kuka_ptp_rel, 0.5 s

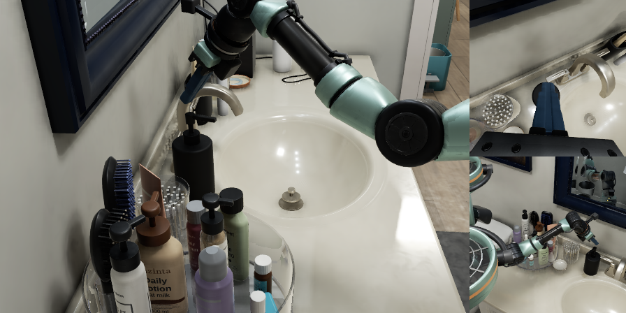R joints -24 64 22 59 -16 -83 171, 739 164 988, 59 14 -80, 22 -97 0, 0. Torso joints 546. Camera 30 618 1351, 68 -53 -51, -63 -78 -3

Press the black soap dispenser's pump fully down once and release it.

PTP_REL {A1 -9.48, A2 -0.36, A3 10.85, A4 18.92, A5 -9.24, A6 -13.36, A7 -8.65}
GRIP(54.7)
